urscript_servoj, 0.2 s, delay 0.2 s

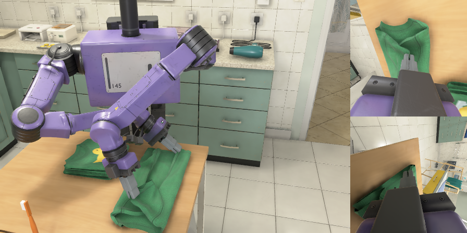R joints 71 18 70 132 -146 -64 -10, 243 143 828, 23 72 -65, 20 62 76, 2. L joints 117 -5 50 90 -51 -79 69, 482 -2 849, 21 28 -94, -54 -76 -35, 3. Torso joints 701. Base. Camera 1202 82 1504, -87 5 -49, 7 100 -2
servoj([1.2323, 0.3127, 1.2215, 2.3045, -2.5562, -1.1094, -0.1761]) # right
rq_move(249) # right
servoj([2.0504, -0.0927, 0.8726, 1.5666, -0.8817, -1.3750, 1.2049]) # left
rq_move(248) # left
set_torso([0.701])
set_base([0.000, 0.000, 0.0000])

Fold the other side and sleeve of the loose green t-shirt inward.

servoj([1.2170, 0.3268, 1.2120, 2.3092, -2.5996, -1.0945, -0.1714]) # right
rq_move(254) # right
servoj([2.0432, -0.1253, 0.8638, 1.5510, -0.8854, -1.3775, 1.2180]) # left
rq_move(255) # left
